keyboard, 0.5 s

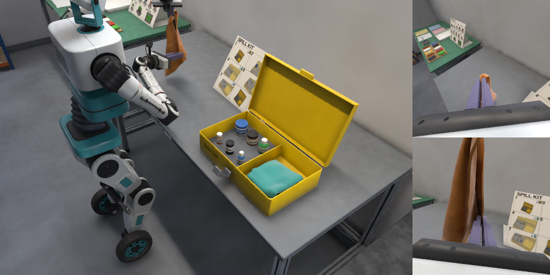R -141 805 1588, 67 17 73, 74 0 -68, 5. L -172 595 1605, 1 67 74, 100 0 -2, 4. Base. Camera 994, -1 65 76, 100 1 0

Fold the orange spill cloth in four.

R> a1 w1 x3 L> x4
